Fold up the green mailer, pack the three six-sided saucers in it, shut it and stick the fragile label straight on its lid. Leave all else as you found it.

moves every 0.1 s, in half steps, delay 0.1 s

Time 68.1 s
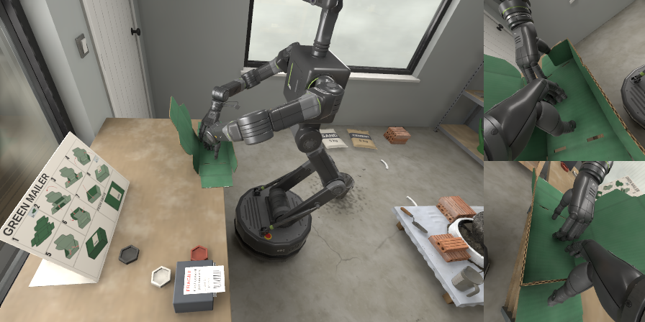C541 R484701522492600504467501406096t515488623i521606624m504606625r487606621l472603603e533657610 L490703491499600500524500403051t515486625i521420625m504420625r488419622l473417609e526610413

hold
Rr499501500
R500500500 Lt498499501
Li501500501m500500501
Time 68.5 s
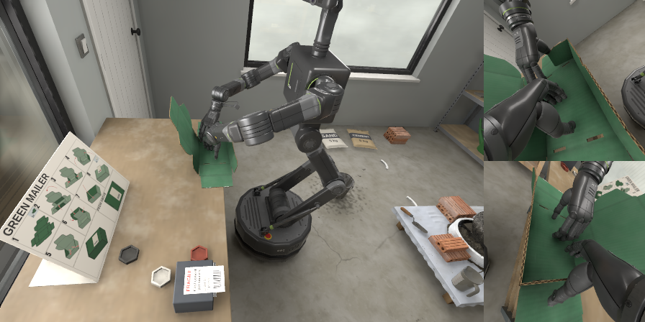C541 R483701523492600504467501406096t515488623i521606624m504606625r487607621l472603603e533657610 L490704491499600501524501403052t515487624i521420625m504419625r488419622l473417609e527611413

R501500503
R504500530498496496500r500500501 Lm501500500
R508500564494492490500 Li501499500
R497500586493488489500
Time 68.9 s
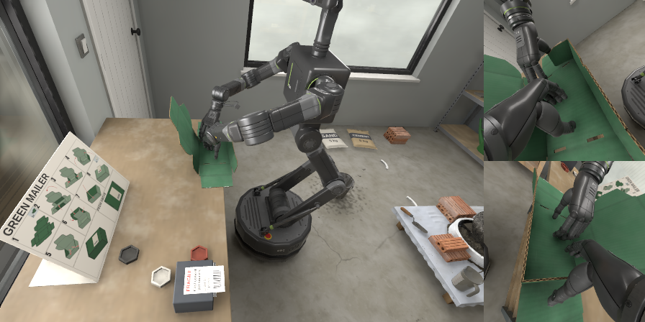C541 R484701525493600503468500405096t515488623i521606624m504607625r487608621l472603603e534656612 L490703491499600501524501403051t515486624i521420626m504420626r488419622l473417609e527611413

R480500588491488492500
R473496588491494495500
R477492586494504499500r500500499
R474492586498506499500
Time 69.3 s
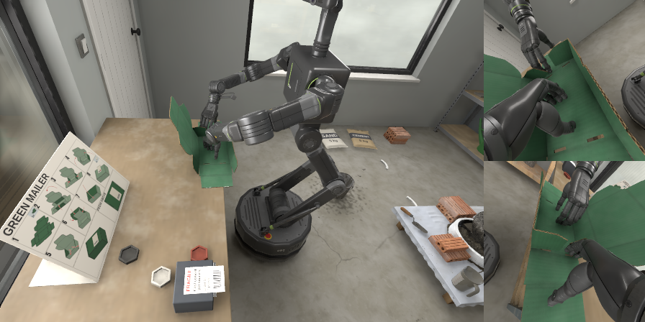C541 R481701545498600496474495403096t515488623i521606624m504607625r487607622l472603603e541648626 L490703491499600500524500403052t515487624i521420626m505419625r488419622l473417609e527611413

R465496582501504498500
R450498573503502499500
R439502560504498500500 Li500498500
R426506534507496504500 L505514496
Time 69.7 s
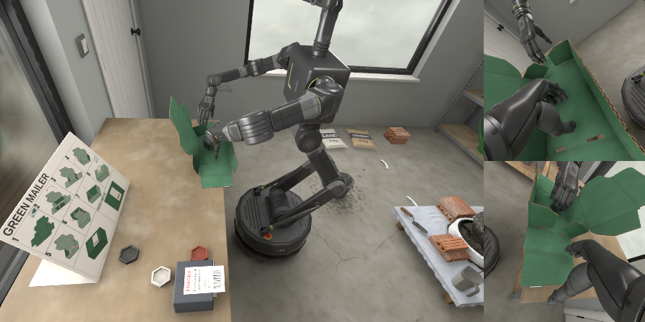C541 R473700562498600496472496404096t515488623i521606624m504607625r487607621l472603603e541645628 L490703491499600500524500403052t515487624i521420626m505419625r488419622l473417609e527611413

R421510510508496507500 L505512496
R444514498 L504508498m499500500
R479518497502500504500 L504504498
R500520500 L504502498t498500500
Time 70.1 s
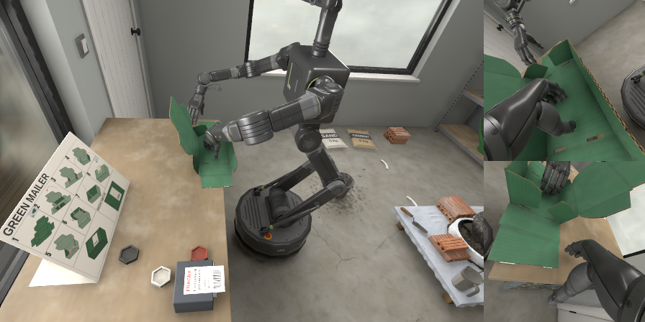C541 R459703565496600499474498403096t515488623i521606624m504607625r487607621l472603603e534647621 L490703491500600500524500403052t515486624i521419625m504419625r488419622l473417609e527610412

R509518500
R515512502500502500500 Lt498501500i500501500
R525510505501504498500
R531508506504504498500m502498501
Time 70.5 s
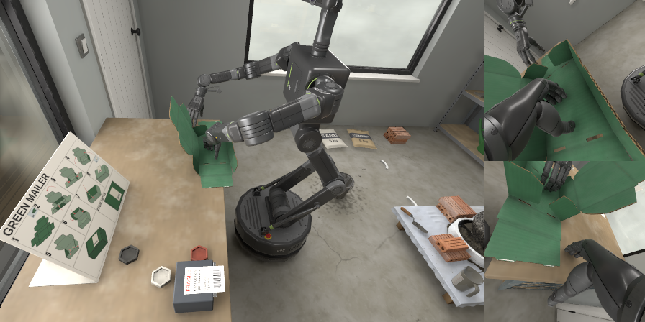C541 R461705565494600498473497404096t515488623i521606624m502609624r487607621l472603603e537648623 L491703491500600501524501403051t514486624i521419626m504419625r488419622l473417609e527611412

R533508507504506498500 Lt499502500
R533508507503506499500m503494502
R533506507504504498500m503493502 Lt500502500
R525506505504502498500m503492502
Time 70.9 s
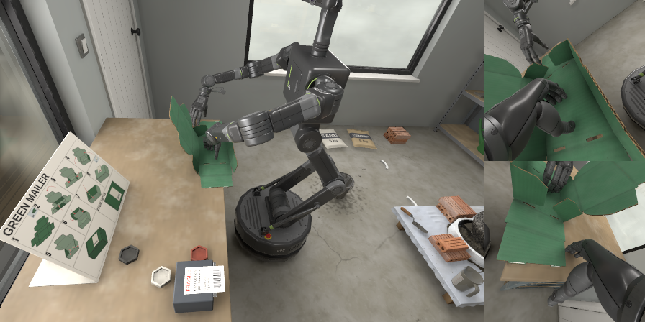C541 R466705566493600498468496405096t515488623i521606624m503611624r487607621l472603603e542647627 L491703491500600501524501403052t514486624i521419626m504419625r488419622l473417609e527611412

Rm503491502
R509508500m502490502
Rm502490502 Lt501501500
Rt500501500i501495502m501490502r500498500l500498501
R512508502t500506501i500487502m500489501r500492500l500494503
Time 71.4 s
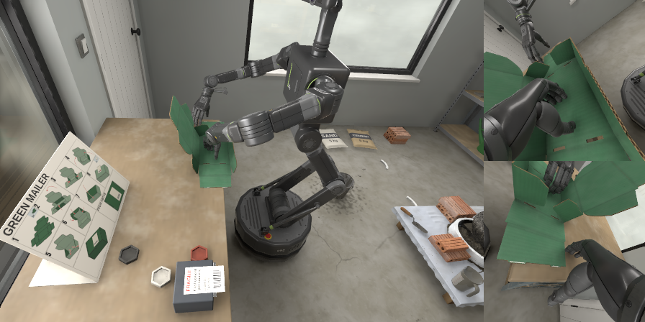C541 R467705567493600498467496406096t515488623i521606624m504609625r487607621l472604603e543647628 L491703491500600501524501403052t514487624i521419626m504419625r488419622l473417609e527611412

R517506503t500512501i500483502m500485501r500487500l500490505
R510488499498494496500t500515501r500487500l500489504
R494466490490490497500t500513500i501488500m500487500r500487500l500495502e488490498
R479460477482486499500t500505500i501496500m500489500r500494500l500496501 L503506499500502500500
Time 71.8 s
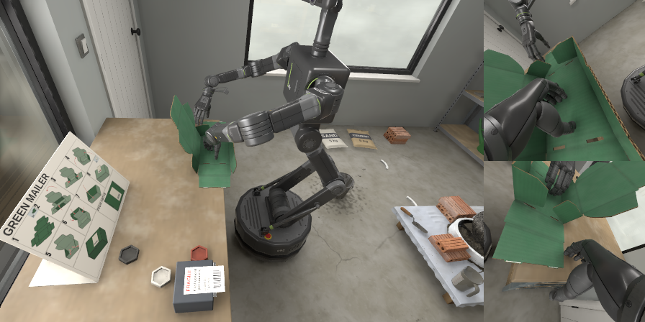C541 R469704566494600496470494405076t515502625i521590626m504595625r487593621l472591609e542646628 L491703491500600501524501403053t515487624i521419626m504419625r488419622l473417609e527611412

R471470470477482501500t500504500i500497500m500495500r500495500 L504510498500504500500
R469482466474482501500m500495500 L505512496501508498500
R469486466473484503500t500507500i500497500m500501500l500499500 L507516495503508499500
R474490465471484502500t500501500i500500499m500499500 L507518495502506501500t499499501m501500500
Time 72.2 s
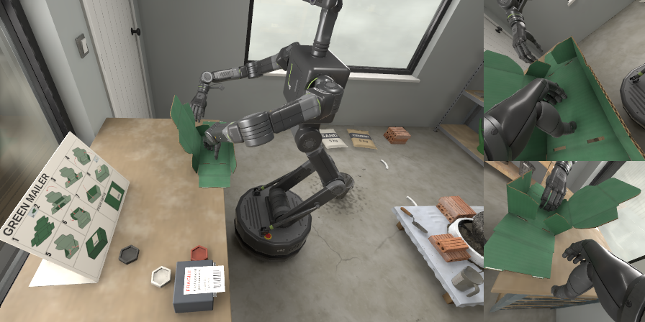C541 R463698560495597478481478404064t515507624i521586626m504587625r487587621l472588609e536649621 L491703491500600501520501402053t516488624i521419625m503419625r488419622l473417609e528613411

R477494464469484501500t500505500i500498500m500498500 Lt498499501
R478496465471486502500t500498500i500501500m500498500 L506518494
R479498463470486504500 Li500501500
R482498458469488501500
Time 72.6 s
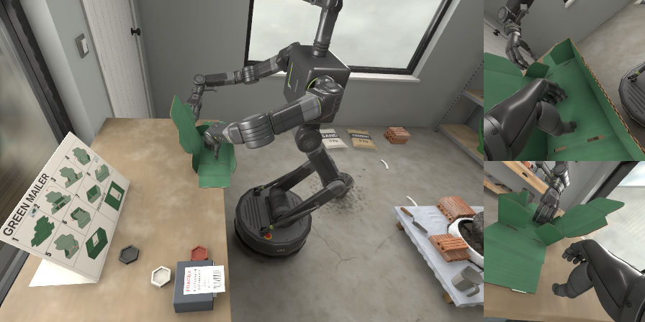C541 R458697552497590457492457410060t515510625i521585625m504586625r487586621l472588609e530653610 L491703491499600500519500402052t516487625i521419625m504419625r488419622l473417609e528613412

R484500452469488501500
R484502438471486502500 Lt497500500
R488506424472486500500
R506504441482490499500 Li500502500
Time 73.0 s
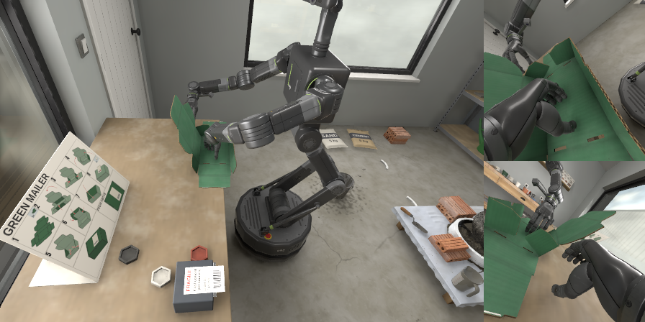C541 R455696540501578438502438422062t515508624i521586625m504586625r487586621l472588609e521654593 L491703491499600500519500402052t516487625i521419625m504419625r488419622l473417609e528613412

R530502476
R545498502500498500500
R545496509e543524550 Lt497501500
R521492532502504501500i500499500 Lt497501500
